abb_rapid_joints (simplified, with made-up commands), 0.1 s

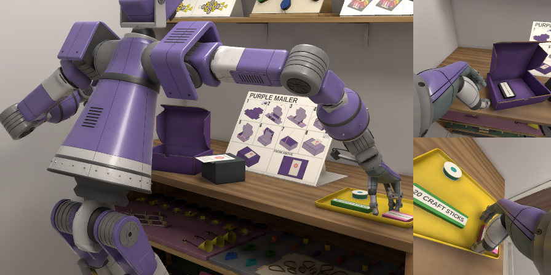R joints 55 94 -75 90 49 -25 44, 349 -614 24, -15 -21 -97, 95 -30 -9, 64, tips 15 7 124, 24 86 125, 6 86 125, -10 40 66. L joints -14 42 39 127 73 -60 26, 356 341 132, 15 -56 -82, -96 -27 0, 31, tips 15 -24 125, 24 -70 126, 6 -70 125, -10 -40 66. Torso joints 467. Base. Camera -1154 -1120 524, 79 58 -19, 59 -81 0
T_ROB_R: MoveAbsJ [54.5,94.3,-74.5,89.9,49.4,-25.1,44.4], v10, fine, tool0;
T_ROB_R: g_MoveTo 64.1;
T_ROB_R: Set_thumb [15.3,7.4,124.0];
T_ROB_R: Set_index [23.6,86.5,125.4];
T_ROB_R: Set_middle [6.2,86.5,125.2];
T_ROB_R: Set_ring [-9.9,40.4,66.3];
T_ROB_L: MoveAbsJ [-14.3,41.6,39.5,126.6,73.4,-59.9,25.8], v10, fine, tool0;
T_ROB_L: g_MoveTo 31.5;
T_ROB_L: Set_thumb [15.0,-23.6,124.5];
T_ROB_L: Set_index [23.9,-70.0,125.7];
T_ROB_L: Set_middle [5.9,-70.1,125.1];
T_ROB_L: Set_ring [-9.9,-40.5,65.8];
Set_torso [466.5];
Set_base [0.0,0.0,0.0];

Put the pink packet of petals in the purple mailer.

T_ROB_R: MoveAbsJ [54.3,94.1,-74.3,88.8,51.0,-24.4,42.5], v50, fine, tool0;
T_ROB_R: g_MoveTo 65.2;
T_ROB_R: Set_thumb [15.2,5.9,123.6];
T_ROB_R: Set_index [23.6,86.6,125.4];
T_ROB_R: Set_middle [6.2,86.6,125.2];
T_ROB_R: Set_ring [-9.9,40.4,66.4];
T_ROB_L: Set_thumb [14.9,-23.9,124.5];
T_ROB_L: Set_index [23.7,-70.8,125.6];
T_ROB_L: Set_ring [-9.9,-40.5,65.9];
Set_base [0.0,0.1,0.0];
